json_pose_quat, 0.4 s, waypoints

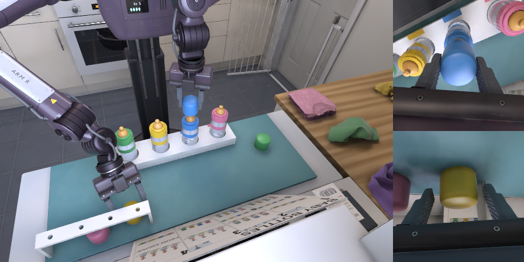R 588 -189 44, 58 15 -80, -26 97 0, 70. L 402 45 211, 0 0 -100, 50 87 0, 47. Base. Camera 905 -138 670, -63 26 -73, 35 94 3
{"right": {"position": [0.588, -0.189, 0.044], "rotation": [0.316, -0.124, 0.940, 0.041], "gripper": 0.070}, "left": {"position": [0.402, 0.045, 0.211], "rotation": [0.001, 0.259, 0.966, 0.000], "gripper": 0.047}, "base": [0.000, 0.000, 0.000]}

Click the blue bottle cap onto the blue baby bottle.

{"left": {"position": [0.401, 0.046, 0.184], "gripper": 0.037}}
